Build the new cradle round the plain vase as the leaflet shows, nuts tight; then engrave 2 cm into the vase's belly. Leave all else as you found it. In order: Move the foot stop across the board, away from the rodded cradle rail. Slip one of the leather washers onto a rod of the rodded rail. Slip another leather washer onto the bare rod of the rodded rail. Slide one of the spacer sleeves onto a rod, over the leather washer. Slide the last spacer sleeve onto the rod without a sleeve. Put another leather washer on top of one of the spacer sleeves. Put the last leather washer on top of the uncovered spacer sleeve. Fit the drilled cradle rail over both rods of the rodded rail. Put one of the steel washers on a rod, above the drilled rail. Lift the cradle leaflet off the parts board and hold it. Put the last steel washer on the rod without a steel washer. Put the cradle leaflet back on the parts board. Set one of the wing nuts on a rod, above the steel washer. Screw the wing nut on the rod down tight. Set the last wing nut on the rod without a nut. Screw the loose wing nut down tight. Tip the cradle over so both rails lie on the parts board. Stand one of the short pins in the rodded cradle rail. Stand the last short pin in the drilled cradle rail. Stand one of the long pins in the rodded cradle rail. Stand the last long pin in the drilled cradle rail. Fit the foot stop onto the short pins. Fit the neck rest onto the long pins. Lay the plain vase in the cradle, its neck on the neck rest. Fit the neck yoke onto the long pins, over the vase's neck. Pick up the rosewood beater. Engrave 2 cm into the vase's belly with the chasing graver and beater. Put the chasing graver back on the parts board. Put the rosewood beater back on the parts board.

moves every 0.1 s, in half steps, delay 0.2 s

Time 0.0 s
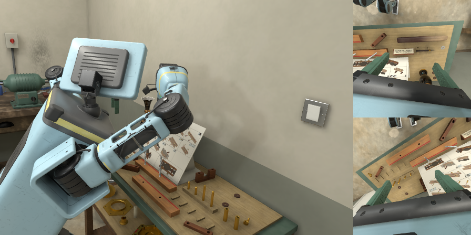C517 R492593520500600500463500593110e500557445 L421607607499600500464500593110e346567608

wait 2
L500502500
L500506500498498498500
L500510500495496497500e495518507
L500512500493494495500e494530512
L500514502493494495500e495534513
L502518500491494496500e498538517
L505522497488494494500e500542518
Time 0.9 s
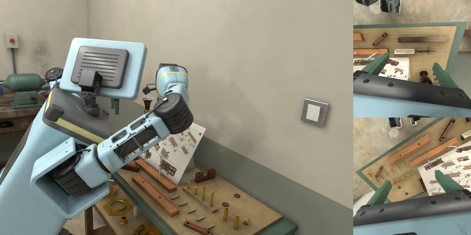C517 R492593520500600500463500593110e500557445 L421609607502600496461504592110e345572610

L509524494488494494500e503546520
L513524493488494494500e509552522
L518526490489496496500e516552525
L521526485489496496500e522554526
L526524480489498496500e526550525
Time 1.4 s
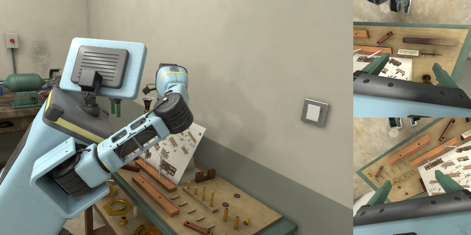C517 R492593520500600500463500593110e500557445 L423615605507599487457515589110e345582614

L530522477489500498500e533546525
L533520474492502500500e543542527
L537516473494504499500e551536527
L538512471496504501500e555528524
L538510467498506502500e558518521
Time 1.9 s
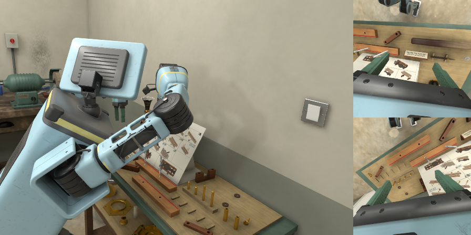C517 R492593520500600500463500593110e500557445 L430621600509597478457524587110e354595621

L538506467500506502500e562512519
Re500500500 L536502469505506503500e561502515
L532500470507506505500e558496511
Re500500498 L532494468511506504500e562484510
L530494470511506504500e557480505
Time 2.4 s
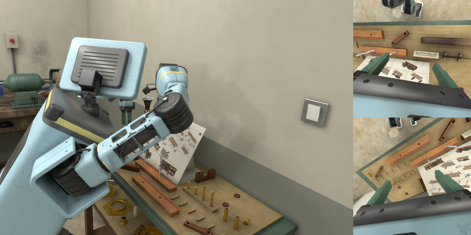C517 R492593520500600500463500593110e500556445 L440623592506597477461523589110e369600626

L523496476511504504500e548480503
L520494481513502503500e543474500
L517492484513502503500e537472500
L513492487513502501500e532474497
L510494490511502502500e526476496
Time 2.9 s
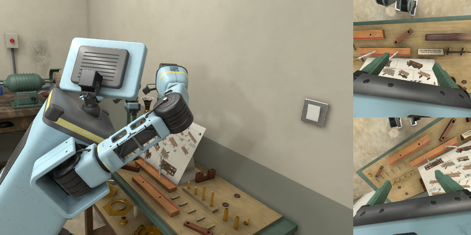C517 R492593520500600500463500593110e500556445 L447622585502599488464512592110e384595628

L508494492509500502500e520480497
L507496494508500500500e516482496
L505498497506500501500
hold
hold
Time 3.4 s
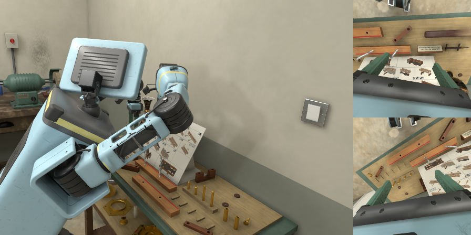C517 R492593520500600500463500593110e500556445 L450620582500600498465502593110e391588627

hold
hold
R498500500
R497500503503504503500
R491500506505506505500
R488502509508508508500
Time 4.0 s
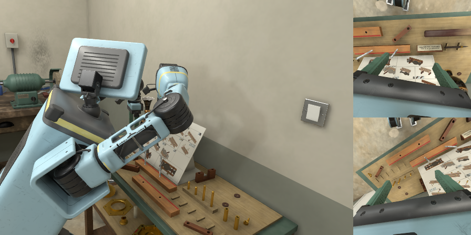C517 R492593520500600500463500593110e500556445 L451620582500600500465500594110e392588627

R484502512510510510500e502498491
R481500515511514514500e500496490
R475498518514518517500e501498487
R474496520515520521500e505502487
R470492523516522523500e505502485
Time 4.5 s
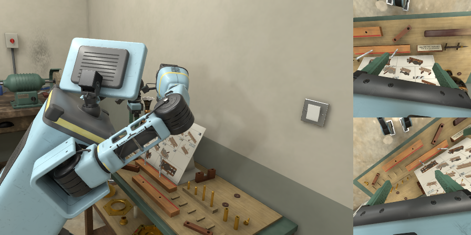C517 R489593523492599508472490595110e501557444 L451620582500600499465501594110e392588627

R467490524516526527500e504502483
R465486526517530531500e506502480
R463478527518532535500e505502478 L500498500
R462472529517534539500e505502476
R464466529517538545500e505504476
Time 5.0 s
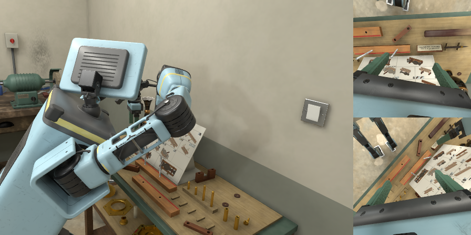C517 R480590530473593527499472596110e502557439 L451620582500600499465501594110e392588627

R466458530516540550500e506504474
R472454529514542554500e506506474
R478446530511544559500e506506472
R486440528510544563500e506506472
R494432526509546568500e505506470
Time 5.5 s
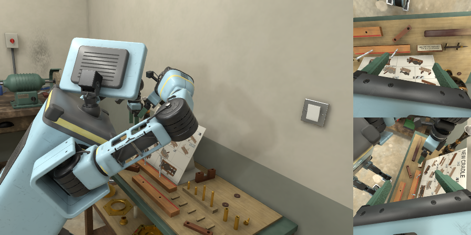C517 R471580538452570553546469583110e503557433 L451620582500600499465501594110e392588627

R505430523506546572500e505508468
R519426518506546579500e505508466
R532424515505546583500e504510464
R547426510505546585500e504512464
R562432502506544589500e504512462
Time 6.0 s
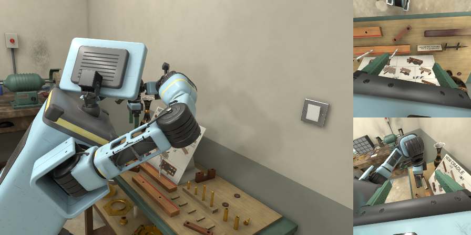C517 R470562544447532579585510552110e504559425 L451620582500600499465501594110e392588627

R579436494507544593500
R595448484506544597500
R607462473506544599500
R617478463508544599500
R621496454509544601500
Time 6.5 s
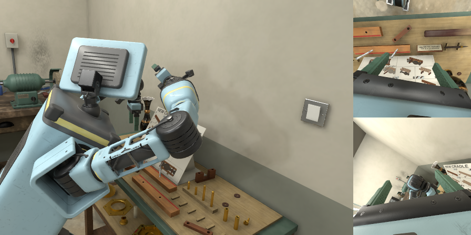C517 R489544544476493597561577521110e505562414 L451620582500600499465501594110e392588627

R622516443509544601500
R618538432508544599500
R610560423505546595500e496526456
R594578417505546593500
R576592413503546592500
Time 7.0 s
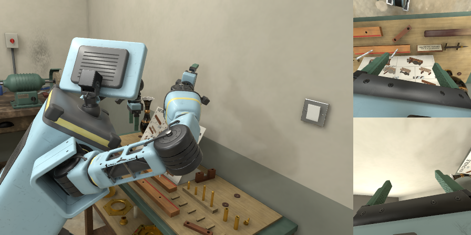C517 R521546530529488595479596518110e504567402 L451620582500600499465501594110e392588627

R559602407500546588500
R539610403499546584500
R519614403496544579500
R500614403493544576500
R482608404489542570500
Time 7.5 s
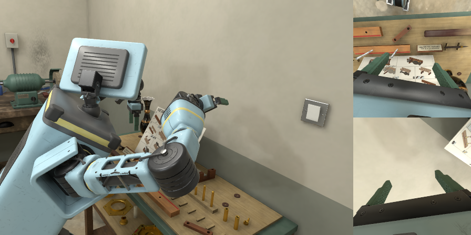C517 R540571506562528574426551543110e502574390 L451620582500600499465501594110e392588627

R468600405487540567500
R456590407484536563500e489524472
R447580412482534557500
R444570416481532552500
R441558421480528546500
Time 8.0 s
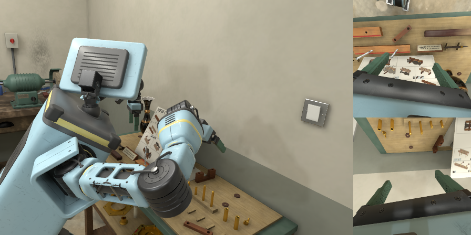C517 R535599479552572546429507570110e498580380 L451620582500600499465501594110e392588627

R440548426481526541500
R441538431480522537500
R445530439481518533500
R451522446482516529500
R456516453483514524500
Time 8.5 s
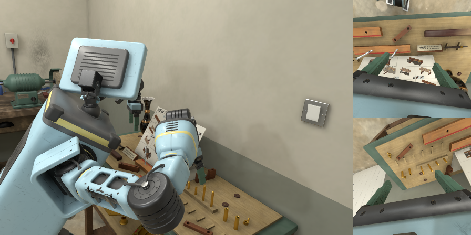C517 R519615458525595520450495586110e494584373 L451620582500600499465501594110e392588627

R460512460486512522500
R468508466488510517500
R475506473491506512500
R481504480492504510500
R487502487495502507500
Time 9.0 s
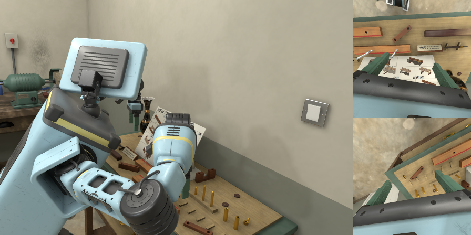C517 R507619445505600504462498593110e491586370 L451620582500600499465501594110e392588627

R494502493
R498500498498500500500
R500500500
hold
hold
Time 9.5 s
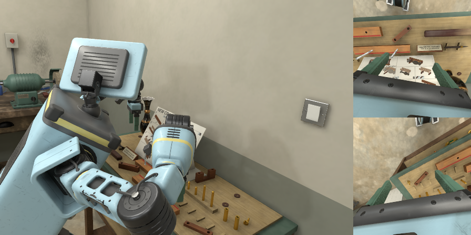C517 R504620442500600500464500593110e490587369 L451620582500600500465500594110e392588627

R500496500e509518504 L500496498502500500500e509508502
R500484500e524536513 L500484500e524528505
R500474500e529538520 L500474500e536538504
R500472500 L500474502
R500484500 L498486502
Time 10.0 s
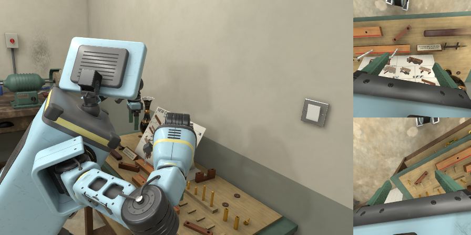C517 R504618442500600500464500593110e493590370 L450618582501600500465500594110e394590628

hold
hold
hold
B500500502
B498502511
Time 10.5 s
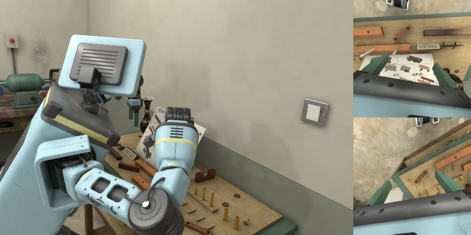C517 R504614442500600500464500593110e495592372 L450614582500600500465500594110e397593628

B495504528
L498500500 B491506546
B488507558
B488508562
B488508560
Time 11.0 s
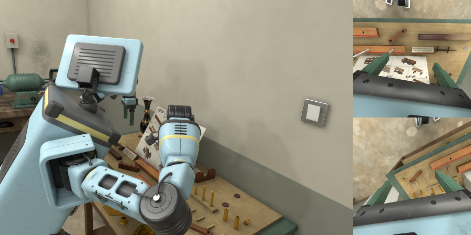C517 R504614451500600500457500590110e500592381 L440615587500600500457500590110e383593628

B490507551
B493505537
B497502519
hold
hold
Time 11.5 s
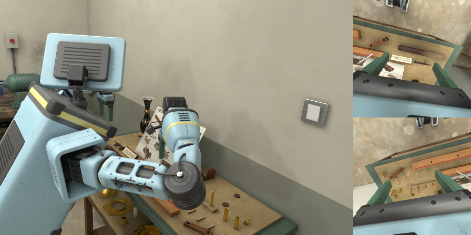C517 R500614475500600500440500580110e511592406 L410614595501600500440500580110e347593624

hold
hold
hold
E489503
E465509
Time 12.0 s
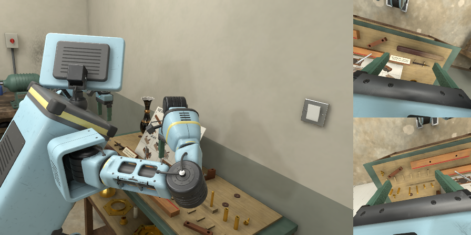C517 R501614476500600500439500579110e512592407 L410614596500600500440500580110e346593624

E431518
E398526
E374532
E363535
E367534
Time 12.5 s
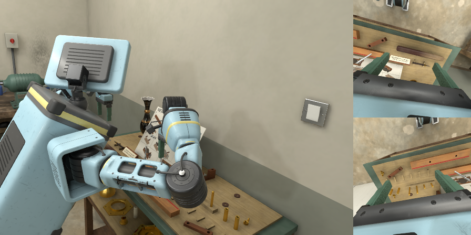C517 R501614476500600500439500579110e512592407 L410614596500600500440500580110e346593624

E385529
E416522
E451513
hold
hold
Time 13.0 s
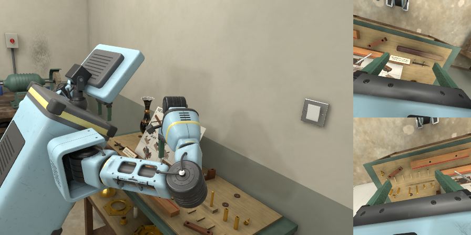C517 R501614476500600500439500579110e512592407 L410614596500600500440500580110e346593624

hold
hold
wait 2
L512512491500508500460e507496500
L525526481500516500460e519492502
L538538471500524500460
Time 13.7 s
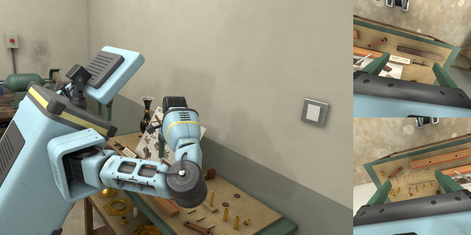C517 R501614476500600500439500579110e512592407 L410614596500600500440500580110e346593624

L545548464500532500460
L549552462500534500463
L549552462500534500500
L549552462498534499500
L549552462498534499500
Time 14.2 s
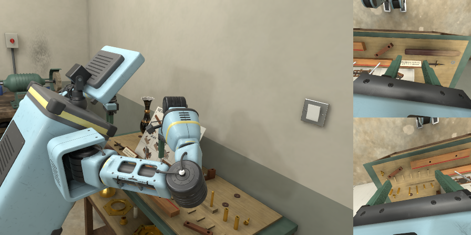C517 R501614476500600500439500579110e512592407 L421626587500600500463499593037e360595625

L549552462501534498500e562518495
L549552462501534498500
L550550461501534498500
L549552459498534499500
L548552461498534499500
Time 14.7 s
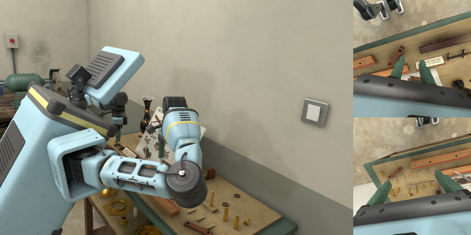C517 R501614476500600500439500579110e512592407 L433639577500600500492499600036e374600624

L548552464500532500500
L548554464500532500500
L541556466500530500500
L527550478500518497500
L512540491500508497500
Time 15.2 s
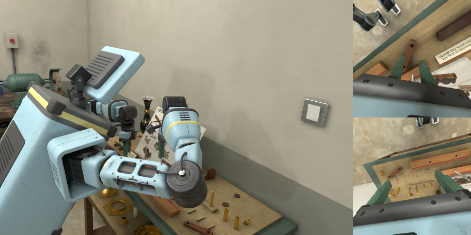C517 R501614476500600500439500579110e512592407 L446654567499600500523500597036e390609619

L504524498e501506498
hold
hold
L498498499500500500500
hold
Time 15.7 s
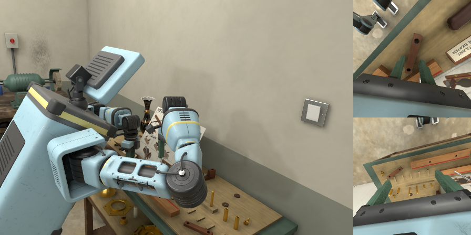C517 R501614476500600500439500579110e512592407 L450662564500600500532500595036e394613617

hold
L496514502500502500500
L492528504500504500500
L490532503
L494528501
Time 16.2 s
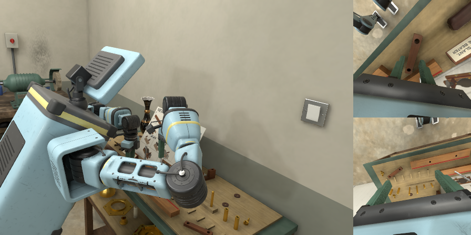C517 R501614476500600500439500579110e512592407 L450663564500600500533500595036e394613617

L497522500
L500520500
hold
L500504500
hold
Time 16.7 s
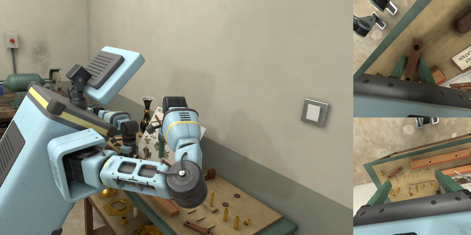C517 R501614476500600500439500579110e512592407 L448670564500600500534500594036e392617617

hold
L500500500500500500464
hold
hold
hold
hold
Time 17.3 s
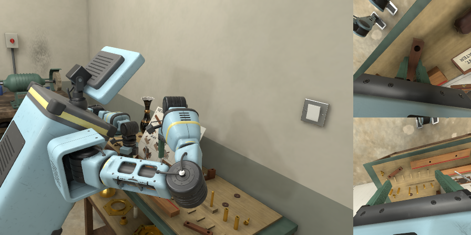C517 R501614476500600500439500579110e512592407 L448671564500600500534500594019e392617617

hold
L497478513500506500500
L492458530500512500500
L483458558500522500500
L475468585500532500500
L473474598500536500500e422472526
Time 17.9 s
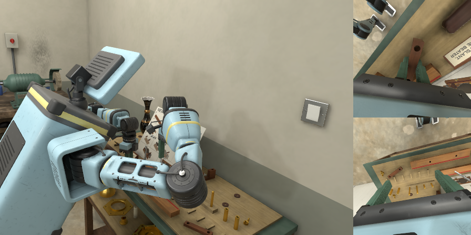C517 R501614476500600500439500579110e512592407 L447665569500600500540500592019e390615619

L473476600501538498500e424472520
L472478602501536498500e429478514
L471482604502534501500e434482510
L471488606502530501500
L473494608501524498500
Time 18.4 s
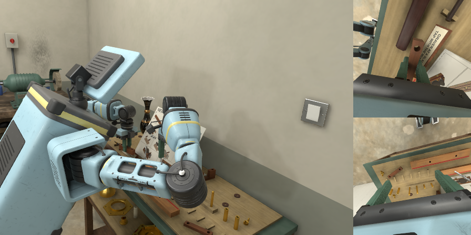C517 R501614476500600500439500579110e512592407 L440659595500600500567500574019e370608624

L476502607501518498500
L476506607502512501500
L476512607502506501500
L477518606e483498499
L477520606501502498500e490498500
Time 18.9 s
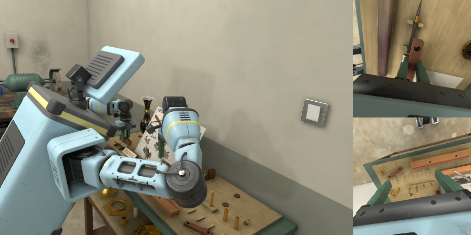C517 R501614476500600500439500579110e512592407 L433659627499600500580501560019e355606625

L478520607e496502499
L478522604e507506500
L480526595e514506501
L487534566
L494538534
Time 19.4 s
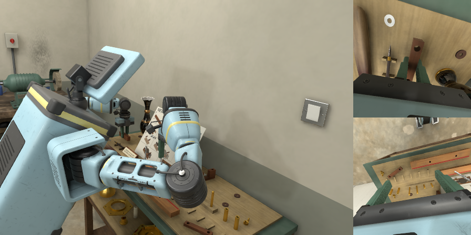C517 R501614476500600500439500579110e512592407 L427665655500600499580501560019e355607625

L500526510
hold
L501500498
hold
hold
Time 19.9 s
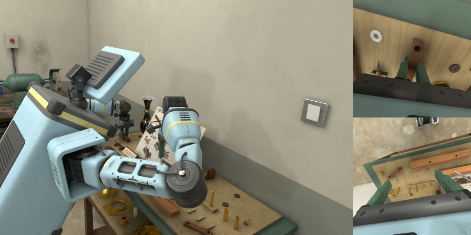C517 R501614476500600500439500579110e512592407 L426670660500600500580500560019e357609625

hold
hold
L501500498
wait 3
L500504500
L500506500
hold
